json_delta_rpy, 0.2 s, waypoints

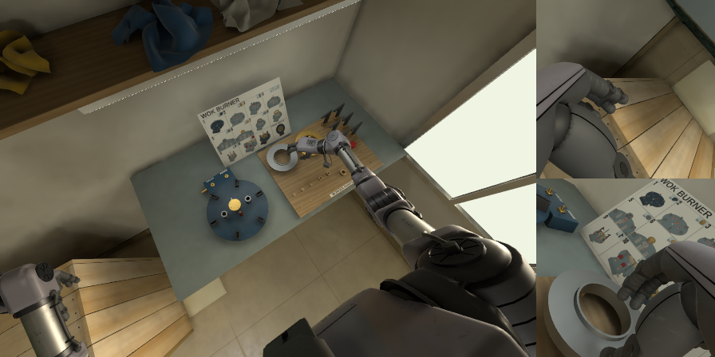R 520 -382 100, 25 21 -95, 72 61 33, 50, tips 15 14 124, 23 79 125, 5 79 126, -11 40 66, -27 37 60. L 411 522 292, -54 21 -82, -84 -13 52, 96, tips 15 12 123, 26 -105 124, 5 -106 125, -16 -106 122, -40 -102 103. Base. Camera 208 -30 943, 31 -19 -93, -53 -85 0

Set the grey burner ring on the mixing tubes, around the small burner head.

{"right": {"position": {"x": -0.5, "y": 2.1, "z": -0.6}, "thumb": {"thumb_x": 0.0, "thumb_y": -0.1, "thumb_z": 0.4}, "index": {"index_x": -0.1, "index_y": 0.2, "index_z": 0.0}, "middle": {"middle_x": 0.0, "middle_y": 0.2, "middle_z": 0.0}, "ring": {"ring_x": 0.0, "ring_y": -0.4, "ring_z": -0.3}}, "left": {"position": {"x": -0.3, "y": 1.6, "z": 0.7}}, "base": {"forward": -0.1, "left": 1.9, "turn_left": 0.0}}
